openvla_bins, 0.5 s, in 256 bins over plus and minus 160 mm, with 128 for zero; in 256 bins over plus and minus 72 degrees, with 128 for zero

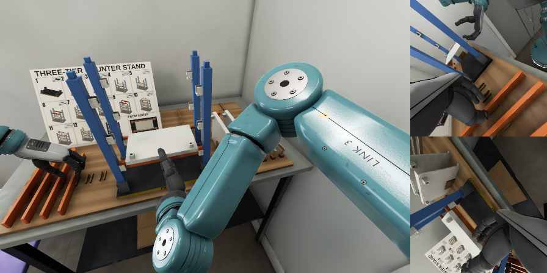R -100 66 435, -39 -78 48, -5 54 84, 44, tips 11 -2 124, 23 58 123, 5 57 120. L -413 109 512, -4 70 72, -96 17 -22, 26, tips 15 -26 125, 21 -67 126, 4 -67 125. Base. Head -16 38. Camera 1280, 0 -79 -61

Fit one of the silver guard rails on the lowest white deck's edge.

133 140 113 127 129 126 87 131 144 128 126 133 130 127 134 132 128 128 128 128 128 128 69 128 128 128 128 128 128 128 128 128 128 128 128 128 128
